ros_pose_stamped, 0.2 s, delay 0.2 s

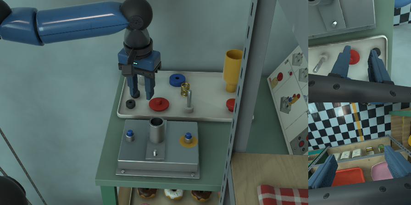R 341 -310 162, 0 0 -100, 0 100 0, 94. L 412 274 102, 2 6 -100, -94 34 0, 37. Base. Camera 518 -504 682, -7 78 -62, 100 9 -1
right_pose: {position: {x: 0.3409, y: -0.3100, z: 0.1616}, orientation: {x: 0.000, y: 1.000, z: 0.000, w: 0.000}}
right_gripper: {position: 0.0940}
left_pose: {position: {x: 0.4121, y: 0.2741, z: 0.1021}, orientation: {x: -0.576, y: 0.817, z: 0.019, w: 0.028}}
left_gripper: {position: 0.0366}
base: {forward: 0.0000, left: 0.0000, turn_left: 0.000}

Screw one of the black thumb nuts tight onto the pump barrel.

right_pose: {position: {x: 0.3410, y: -0.3103, z: 0.1614}, orientation: {x: 0.000, y: 1.000, z: 0.000, w: 0.000}}
left_pose: {position: {x: 0.3832, y: 0.3643, z: 0.0674}, orientation: {x: -0.720, y: 0.694, z: 0.004, w: 0.004}}
base: {forward: 0.0000, left: -0.0001, turn_left: -0.001}
